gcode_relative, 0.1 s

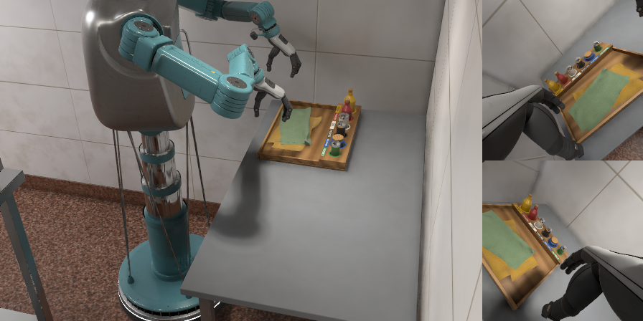R 400 -104 184, -9 1 -100, 99 -12 -9, 73, tips 15 3 124, 21 91 126, 4 91 125. L 456 214 183, -15 4 -99, -95 28 15, 73, tips 15 -3 125, 21 -90 126, 4 -91 125. Base. Camera 309 -1759 1147, -1 82 -57, 100 -2 -3

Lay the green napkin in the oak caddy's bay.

M2
